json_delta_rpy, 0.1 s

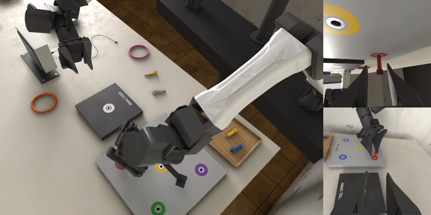R 612 -62 967, 8 93 -36, 99 -4 9, 36. L 619 168 845, 48 -62 -62, 78 63 -3, 36. Camera 687 411 1406, -34 -48 -81, -85 53 4

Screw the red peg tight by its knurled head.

{"left": {"position": {"x": 2.6, "y": 1.3, "z": 2.1}, "rotation": {"roll": -0.3, "pitch": -0.7, "yaw": 7.2}}}
